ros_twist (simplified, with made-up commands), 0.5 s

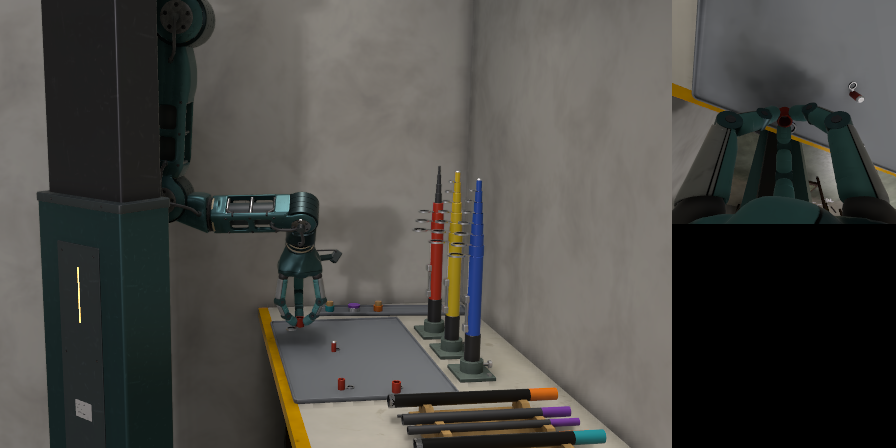R 259 -141 52, 0 0 -100, -73 -68 0, 14, tips 0 -14 151, 14 8 151, -13 8 152. Base. Camera -1062 -1232 548, 79 59 -17, 61 -80 1

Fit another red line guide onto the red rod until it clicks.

twist: {linear: {x: 0.118, y: -0.092, z: 0.232}, angular: {x: 0.01, y: -0.04, z: -0.35}}
gripper: {position: 0.000}
thumb: {thumb_x: 0.000, thumb_y: 0.000, thumb_z: 0.000}
index: {index_x: 0.000, index_y: 0.000, index_z: 0.000}
middle: {middle_x: 0.000, middle_y: 0.000, middle_z: 0.000}
cmd_vel: {linear: {x: 0.000, y: 0.000}, angular: {z: 0.000}}
